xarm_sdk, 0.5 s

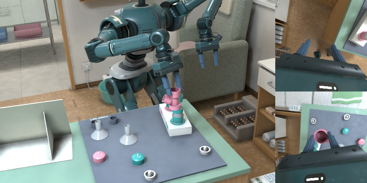R 590 -363 1058, 37 -3 -93, -10 -100 0, 43. L 414 93 964, 28 -11 -95, -33 -94 1, 69. Base. Camera 1396 -1237 1673, -68 58 -46, 67 74 -6
right.set_servo_cartesian([589.8, -362.6, 1057.6, -179.9, -21.7, -5.5])
right.set_gripper_position(329)
left.set_servo_cartesian([414.2, 92.8, 964.4, 179.2, -17.7, -19.0])
left.set_gripper_position(532)
base.move(0.0, 0.0, 0.0)

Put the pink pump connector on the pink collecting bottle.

right.set_servo_cartesian([469.1, -285.8, 1058.7, -180.3, -21.6, 2.3])
right.set_gripper_position(250)
left.set_servo_cartesian([419.0, 109.0, 964.5, 179.8, -17.4, -17.7])
base.move(-0.1, 0.1, 0.0)
